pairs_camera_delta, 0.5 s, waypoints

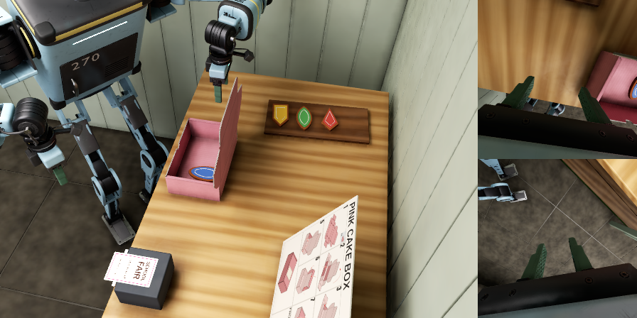R -472 40 1219, 1 64 76, 63 59 -51, 40. L -55 -222 1487, -1 64 77, -20 75 -63, 78. Base. Camera 1118, -1 -64 -77

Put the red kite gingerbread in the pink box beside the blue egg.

R: position x=+0 y=+0 z=+0 rotation rx=+0.0 ry=+0.0 rz=+0.0 | L: position x=+102 y=-26 z=+22 rotation rx=-0.6 ry=+3.1 rz=-1.3 | base forward=+0 left=+0 turn_left=+0.0
